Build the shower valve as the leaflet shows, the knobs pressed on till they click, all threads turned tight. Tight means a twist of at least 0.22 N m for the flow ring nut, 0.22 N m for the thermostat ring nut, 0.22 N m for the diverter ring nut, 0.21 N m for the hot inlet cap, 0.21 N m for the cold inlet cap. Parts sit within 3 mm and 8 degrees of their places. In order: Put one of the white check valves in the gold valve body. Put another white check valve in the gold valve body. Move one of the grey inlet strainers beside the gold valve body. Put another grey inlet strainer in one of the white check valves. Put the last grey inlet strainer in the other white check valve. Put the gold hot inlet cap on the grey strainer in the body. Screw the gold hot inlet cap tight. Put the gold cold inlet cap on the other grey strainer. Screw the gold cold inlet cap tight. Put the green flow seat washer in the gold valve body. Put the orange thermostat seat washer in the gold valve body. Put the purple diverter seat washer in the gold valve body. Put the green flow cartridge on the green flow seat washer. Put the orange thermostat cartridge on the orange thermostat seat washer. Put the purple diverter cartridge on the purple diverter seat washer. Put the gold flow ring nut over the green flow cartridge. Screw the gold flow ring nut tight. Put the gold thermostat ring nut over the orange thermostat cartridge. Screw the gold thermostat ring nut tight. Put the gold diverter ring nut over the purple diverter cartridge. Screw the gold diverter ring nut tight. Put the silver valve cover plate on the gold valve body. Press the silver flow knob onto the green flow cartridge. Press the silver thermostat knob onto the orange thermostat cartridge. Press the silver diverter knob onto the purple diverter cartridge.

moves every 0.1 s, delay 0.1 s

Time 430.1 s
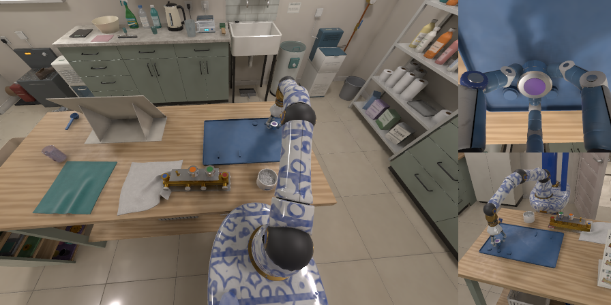C554 R568669424500600500411500546034t500475646i523512646m480512646e554588347 E496554

R480461486
R469459478t500526487i468483480m530481479
R460465471t500529484i465481476m533480475
R455473467499500500500t500532482i462479472m536478471e475458473
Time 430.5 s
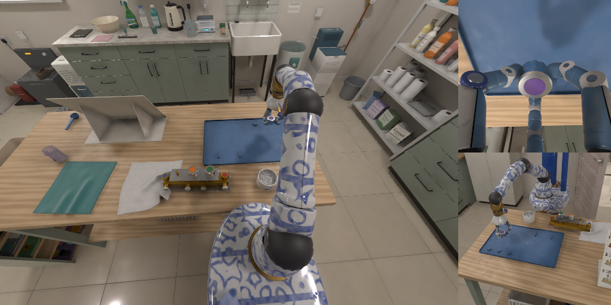C554 R555651415500600501411499546033t500475646i523513646m480512646e548567337 E496554

R451480466t500533481i461478470m538477469
R450485465499501500500
R450489464
R449492464
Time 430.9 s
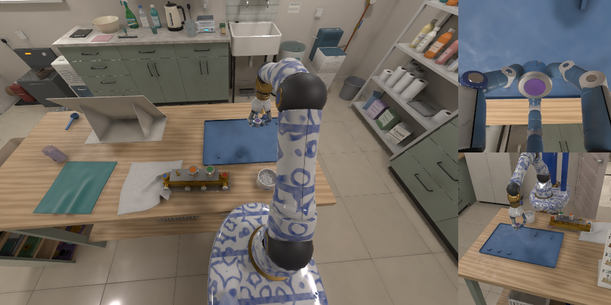C554 R534644400500600501412500547033t500476646i523512646m480512646e537552324 E496554

R448494464
R449495463
R449496464
R449497464498501500500
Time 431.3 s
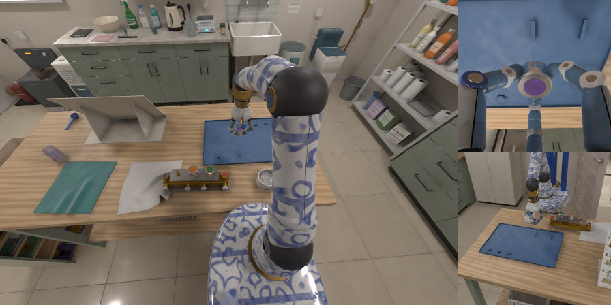C554 R514642386500600501412500547033t500476646i523512646m480512646e531546315 E496554

R449498464
R449498464
R450499463
R450500463i460480471
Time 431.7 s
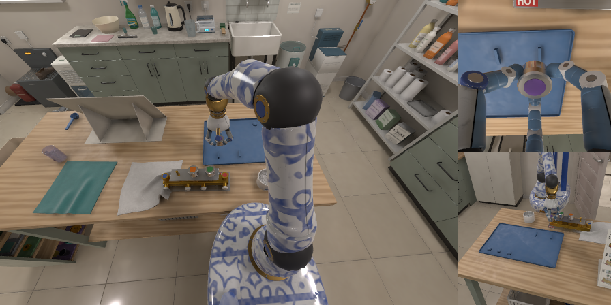C554 R488641368501600500412501548033t500476646i523512646m480512646e523542305 E496554

R450500465500501501500
R450500464
R450502464
R451503465
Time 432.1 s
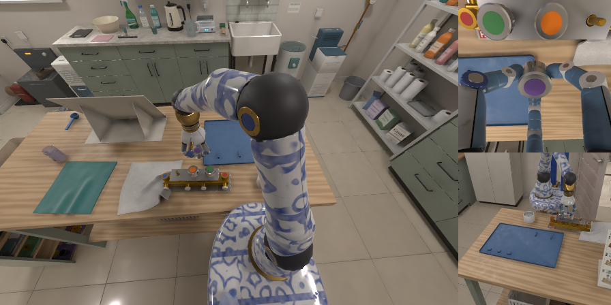C554 R465642353500600500413500549033t500476646i522513646m480512646e516542301 E496554

R459504471
R468504477
R479505485
R488506491t500527485i466482477m533479475
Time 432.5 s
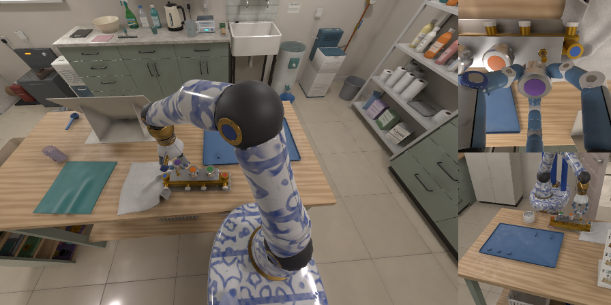C554 R451644342500600500413500549033t500476646i522513646m480512646e509544300 E496554

R495504496t500523489i470485483m528482481
hold
hold
R500499500
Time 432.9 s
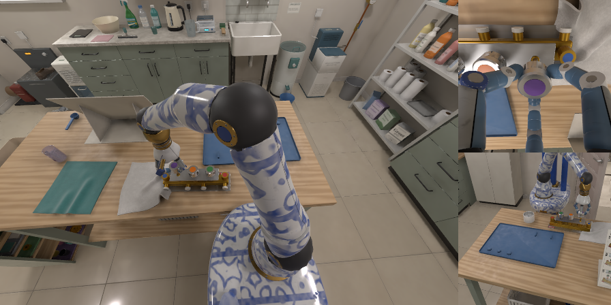C554 R449645341500600500413500549034t500475646i522513646m479512646e508544300 E496554

hold
R499500500
R499502501
R499503501i471483483m530482480
R499504500
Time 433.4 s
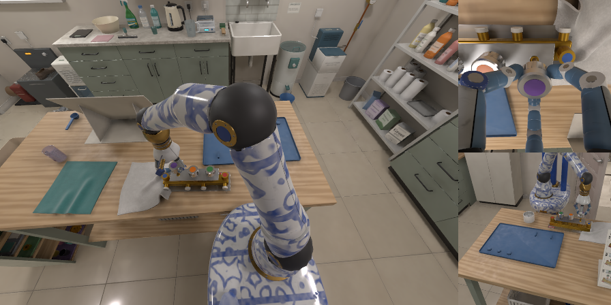C554 R449646341500600500413500549034t500475646i522513646m479512646e508545301 E496554

R500505500
R500506500
R500507500
R500507500
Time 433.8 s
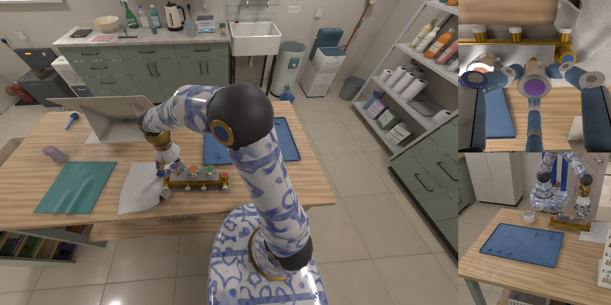C554 R448648341500600500413500549034t500475646i522513646m479512646e507545302 E496554

R501506500
R501509500t500526486i468482479m534481476
R500511500t500529484i465480475m537479472
R500512500t500532482i462477471m539477469
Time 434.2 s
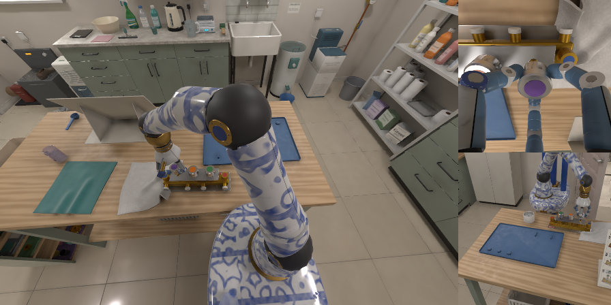C554 R448650342499600500413499548033t500476645i522513645m479512646e506546302 E496554

R500513500i462477471
R500514500
hold
hold
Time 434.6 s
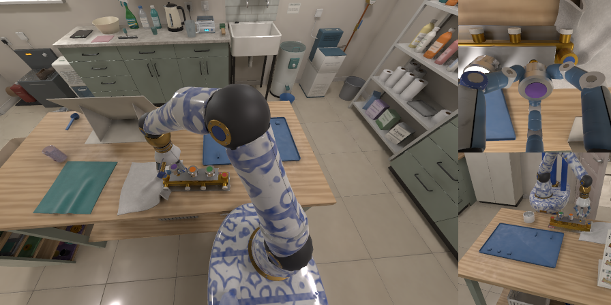C554 R448650342499600500413499548032t500477645i521511645m478513646e505546303 E496554

hold
hold
R500507500
R500502500
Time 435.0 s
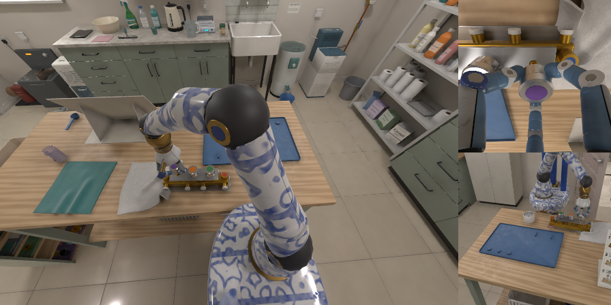C554 R448650342499600500413499548032t500478644i522509644m479514646e505546303 E496554

R500497500
R500492500
R500489500t500528484i464483475m537477471
R501491500t500523488i470487482m531480479
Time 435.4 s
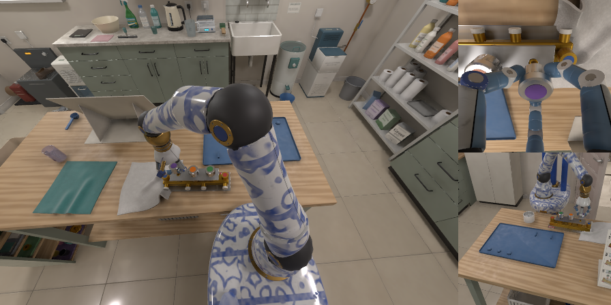C554 R448648341500600500413500549032t500477645i522509644m479514646e507545301 E496554

R500494500t500522490i471487484m530481481
R500496500
R500498500
hold
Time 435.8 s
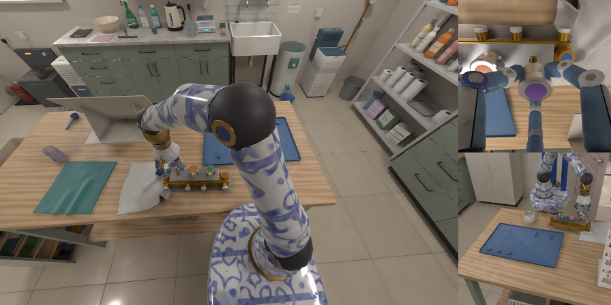C554 R449646341500600500413500549033t500477645i522509645m479514646e508544301 E496554

hold
R501500499503500501500
R501501498506500502500
R501503498505500502500
R501506499504501502500
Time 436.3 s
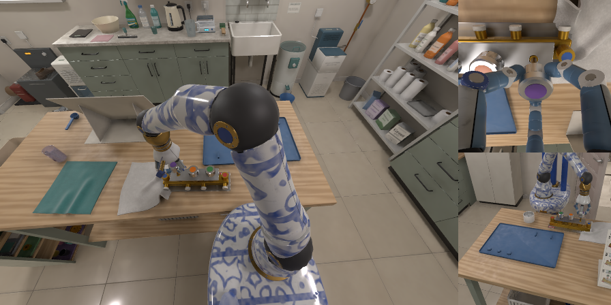C554 R449646341498600506413495548033t500477645i522509645m479514646e509543298 E496554

R501507500
R501507499
R500506500
R500506500
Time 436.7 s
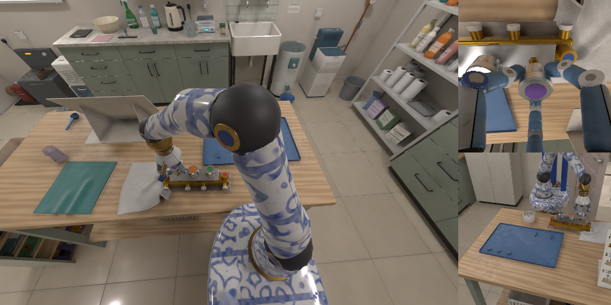C554 R449649341496600508413493549033t500477645i522509645m479514646e508543298 E496554

R500507500
R501508500t500524487i469486481m531480479
R500508501t500527485i465484477m534478475
R500506501t500529483i464484475m536477473
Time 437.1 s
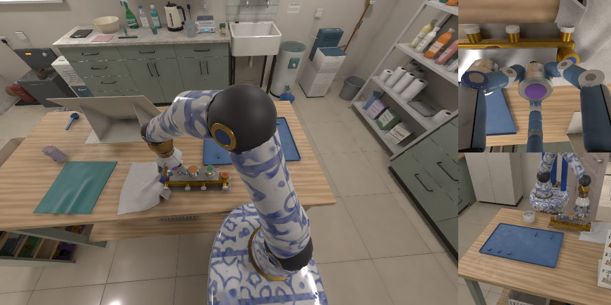C554 R449652341496600508413493549032t500477645i523509645m479514646e507544299 E496554

R500505501t500531481i461482472m539475469
R500503501
hold
hold
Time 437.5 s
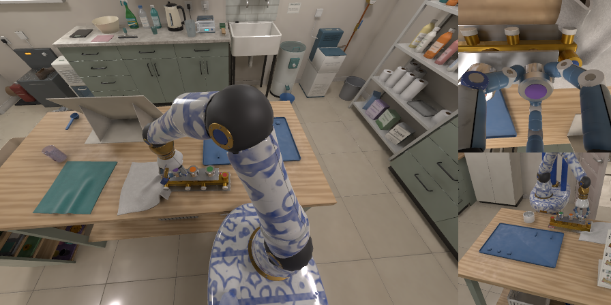C554 R449654341496600508413493549032t500477645i522509645m479514646e506544300 E496554

Rt500524487i469486481m531480479
R500500501500499500500t500509496i488495495m512492495
Rt500499500i500500501m500500501
Rt500499500i501500500m499500500
Rt500499500i501501500m499501500
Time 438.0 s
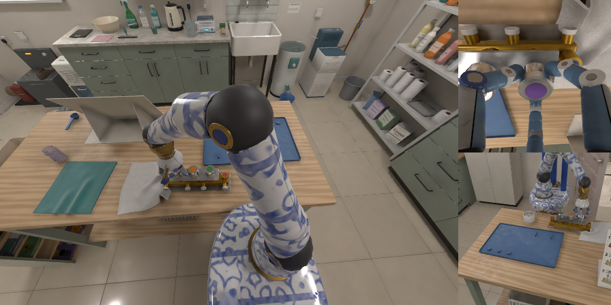C554 R449654341496600508413493548036t500475645i524509646m478515647e507544300 E496554

R500500501500499500500t500499499i501501499m498501499
R500499501499500499500t500495500i504504500m494503500
R500497501497501499500t500491501i506507501m493503500
R500497501496501499500t500492501i505507501m494502500
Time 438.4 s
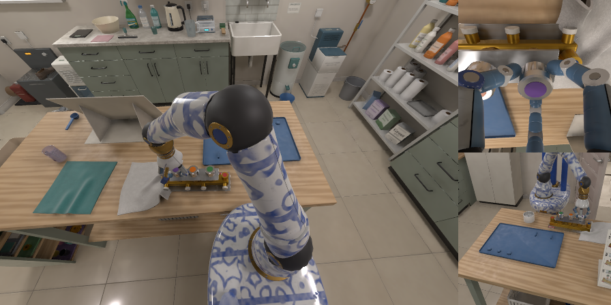C554 R449653341497600506413495548047t500469646i528513646m473517647e507545300 E496554

R500498501496500498500t500496501i502504501
R500500502496500498500m499500500
R500500502497500499500
hold
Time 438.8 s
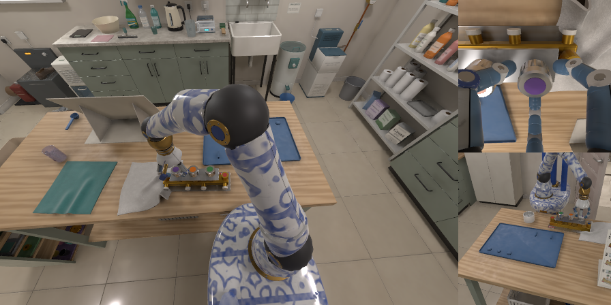C554 R449653342499600501413499549054t500465646i530517647m470518647e506546303 E496554

R501500500499500500500i500501500
R500500500
hold
Rt500502500i498499500m502498500
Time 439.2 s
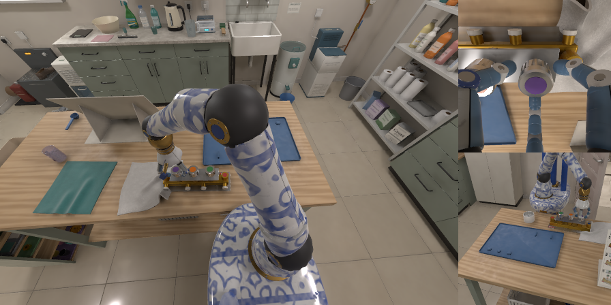C554 R449653342500600500413500549054t500465646i530518647m470518647e506547303 E496554

R500499500500499500500t500505500i496498500m504497500
Rm504497500
R500500500500498500500t500505500i496498500m504497500
Rt500505500i496497500m504497500
R501500500500498500500t500505500i496497500m505497500
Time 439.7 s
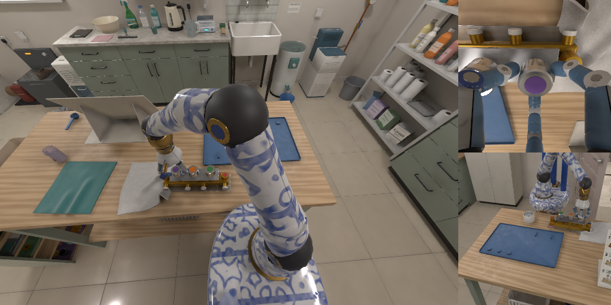C554 R449653342500600500412500547043t500471646i526515647m475514647e506547303 E496554

Rt500499500i500499500m505498500
R500500500500498500500t500499500m505498500
Rm505497500
Rt500507498i491495497m508496497
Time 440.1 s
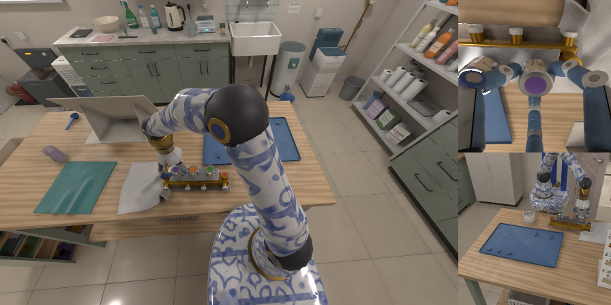C554 R449653342500600500410500544039t500472647i526515647m479512647e506547304 E496554

Rt500520492i476487488m522487487
Rt500529485i464480477m533481475
Rt500524488i469483482m528483480
Ri470483483m527483481
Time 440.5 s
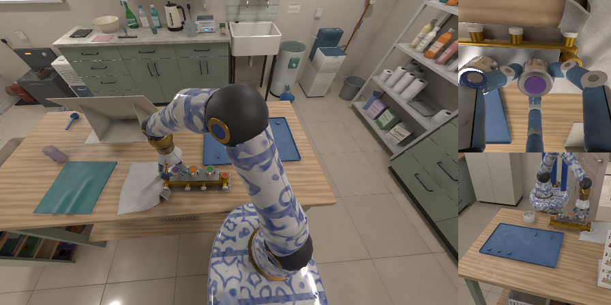C554 R449653342500600500410500544033t500475646i524513646m482512646e506547304 E496554

R500502500
R500504500
R500505500
R501507500t500526487i467481479m530480478
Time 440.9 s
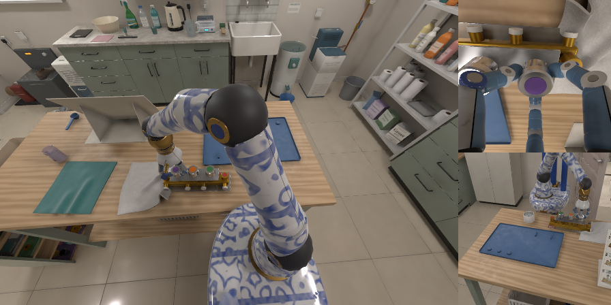C554 R449654342500600500410500544033t500475646i524514646m482512646e505547304 E496554

R500508500t500529484i464479475m533478474
R500509500t500532482i461477471m536477470
hold
hold
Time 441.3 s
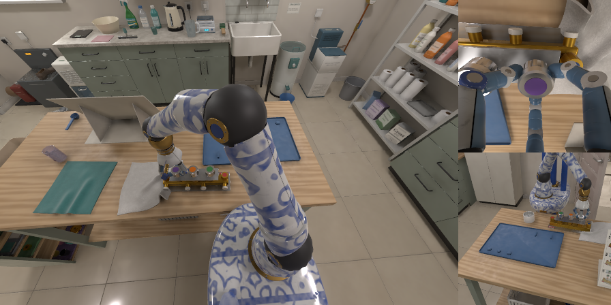C554 R449654342500600500410500544033t500475645i523514645m483512645e505547304 E496554

R500505500
R500503500
R500500500
R500498500
R500497500
R500496500t500527486i466480478m531480476
Rt500523489i471483483m527483482
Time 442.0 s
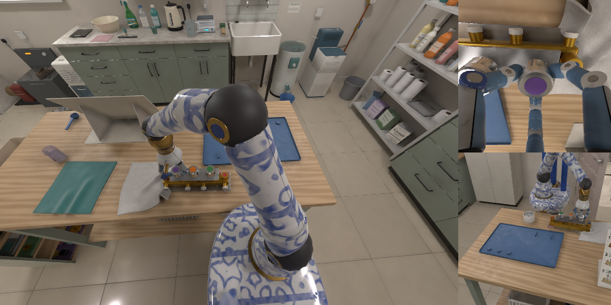C554 R449653342500600499410500544033t500475645i523514646m482512646e506547304 E496554

hold
Rt500526487i467481479m530481478
Rt500529484i464479475m534479473
Rt500524488i470482482m528482480
R500497500500499500500t500509497i489493496m510494495
R500497500500498500500t500499500i501500500m499500500
R501497500500498500500t500499500i501501500m499501500
R501497500500498500500t500499500i501501500m499501500
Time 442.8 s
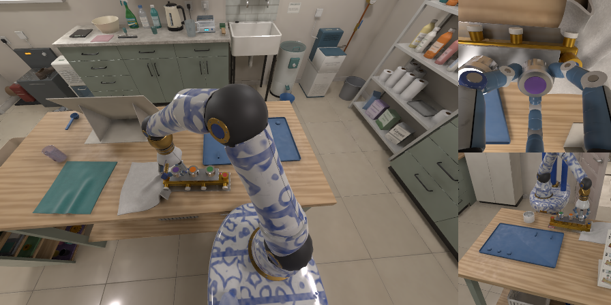C554 R449653342500600500410500543037t500473646i525515647m481512646e506547304 E496554

R501493499t500499500i501501500m499501500
R500487499t500495500i504502500m494503500
R501477499t500487500i511505500m485508500
R503468498t500483500i514507500m481510500
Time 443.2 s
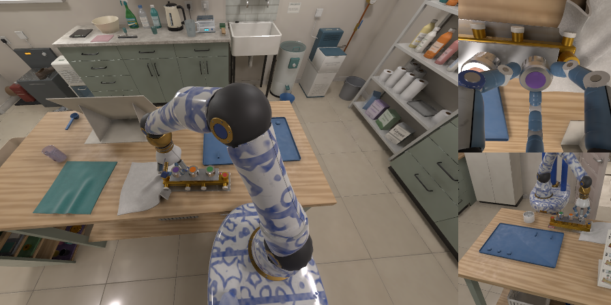C554 R449648341500600500409500541045t500469646i528517647m477515647e508545302 E496554

R510460492500501500500t500488500i510505500m486507500
R518458486500502500500m493503500
R524472481
R526489480500501499500
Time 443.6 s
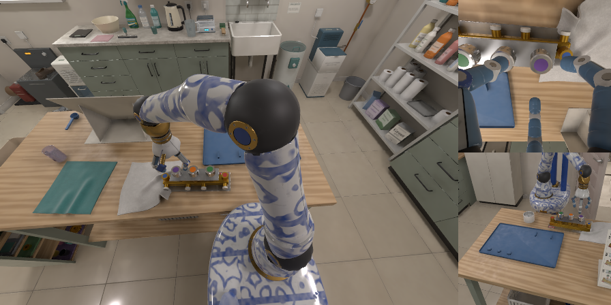C554 R453633338499600500410499543074t500455646i539522647m461523647e515539295 E496554

R520497484
R513499489
R507500494
hold
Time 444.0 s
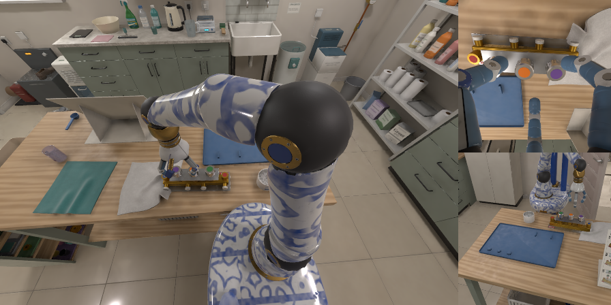C554 R462630331499600501410499544075t500455646i539523647m461523647e522535286 E496554

hold
hold
hold
hold
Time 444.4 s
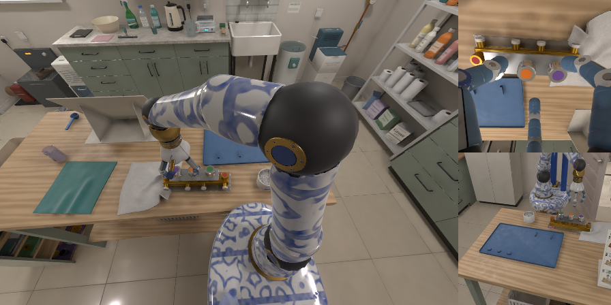C554 R463630330500600500410500544075t500455646i539523647m461523647e522535286 E496554

hold
hold
hold
hold
